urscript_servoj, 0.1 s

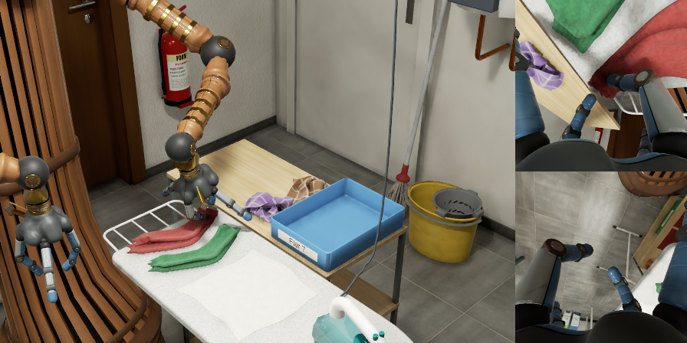R joints 88 80 -127 126 58 -68 3, 413 -419 973, 0 0 -100, 70 71 0, 46, tips 0 -33 179, 146 0 158, 0 33 179, -146 0 157. L joints 21 59 -105 91 54 -99 170, 566 61 919, -1 38 -93, 3 -93 -38, 36, tips 0 28 179, 145 0 158, 0 -27 179, -144 0 159. Torso joints 559. Base. Camera 1616 -1398 2124, -44 74 -52, 87 50 -2
servoj([1.5288, 1.3892, -2.2128, 2.2012, 1.0058, -1.1876, 0.0522]) # right
rq_move(195) # right
set_thumb([0.000, -0.033, 0.179]) # right
set_index([0.146, 0.000, 0.158]) # right
set_middle([0.000, 0.033, 0.179]) # right
set_ring([-0.146, 0.000, 0.157]) # right
servoj([0.3656, 1.0281, -1.8387, 1.5832, 0.9380, -1.7256, 2.9625]) # left
rq_move(208) # left
set_thumb([0.000, 0.028, 0.179]) # left
set_index([0.145, 0.000, 0.158]) # left
set_middle([0.000, -0.027, 0.179]) # left
set_ring([-0.144, 0.000, 0.159]) # left
set_torso([0.559])
set_base([0.000, 0.000, 0.0000])

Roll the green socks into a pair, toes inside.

rq_move(196) # right
set_index([0.146, 0.000, 0.157]) # right
servoj([0.3828, 1.0341, -1.8352, 1.6101, 0.9387, -1.7349, 2.9651]) # left
rq_move(210) # left
set_thumb([0.000, 0.027, 0.179]) # left
set_index([0.146, 0.000, 0.157]) # left
set_ring([-0.146, 0.000, 0.157]) # left
set_base([0.000, 0.000, 0.0001])
